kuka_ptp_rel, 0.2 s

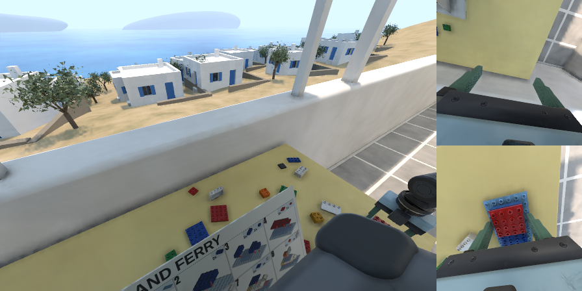R joints 121 127 -117 106 81 -66 -108, 148 -654 40, 2 -1 -100, -100 1 -2, 72. L joints 143 62 -85 99 106 -114 42, 463 368 399, 1 0 -100, 0 100 0, 110. Torso joints 383. Base. Head -31 37. Camera 197 -45 581, 69 -41 -60, -51 -86 0

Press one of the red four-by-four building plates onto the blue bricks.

R: PTP_REL {A1 -0.88, A2 0.62, A3 2.10, A4 0.86, A5 0.64, A6 -1.26, A7 -0.12}
L: PTP_REL {A1 0.00, A2 0.08, A3 0.01, A4 0.03, A5 0.00, A6 0.01, A7 -0.05}
